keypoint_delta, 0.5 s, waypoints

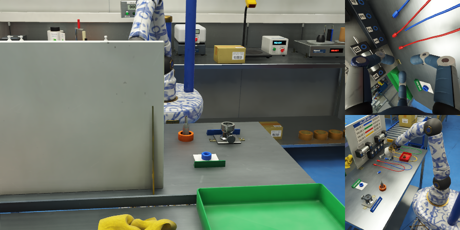R -164 403 1227, -14 76 -63, 76 49 42, 38, tips 0 -27 132, 23 14 133, -23 14 133. Base. Camera 1400, 0 32 95, 100 -1 0

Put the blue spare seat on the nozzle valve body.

R681499416526564575524528586t500499500i500500499m500499500 B500500500
